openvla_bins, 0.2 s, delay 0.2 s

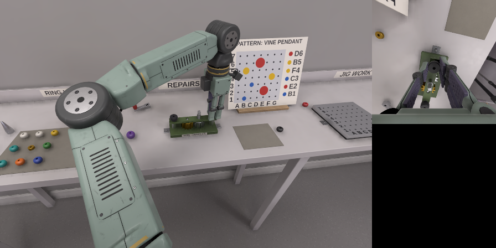R 93 -42 621, 0 75 66, 33 62 -71, 25. Camera 446, 0 -75 -66

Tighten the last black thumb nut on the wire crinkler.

128 128 129 129 191 184 0
